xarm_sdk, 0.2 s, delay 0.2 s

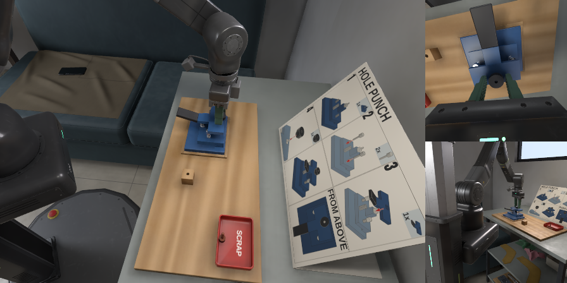R 581 -124 871, 0 0 -100, 64 77 0, 38. Camera 312 -538 1346, 33 55 -77, 87 -48 3
arm.set_servo_cartesian([580.9, -123.9, 870.8, -180.0, 0.1, 140.1])
arm.set_gripper_position(292)

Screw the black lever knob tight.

arm.set_servo_cartesian([580.8, -123.5, 871.2, -180.0, 0.3, 157.1])
arm.set_gripper_position(130)
